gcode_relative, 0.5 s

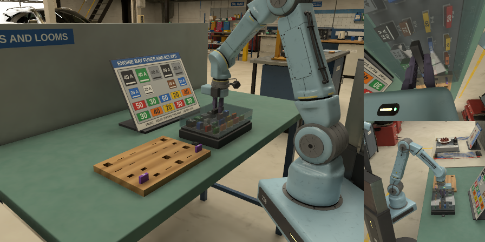R 245 -369 105, -1 -4 -100, -66 75 -2, 14. Base. Camera 576 676 429, -16 -93 -33, -99 17 0

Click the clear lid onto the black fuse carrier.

G91 G1 X0.0 Y-0.2 Z-9.4 A1.5 B-0.1 C-0.1 S7.0
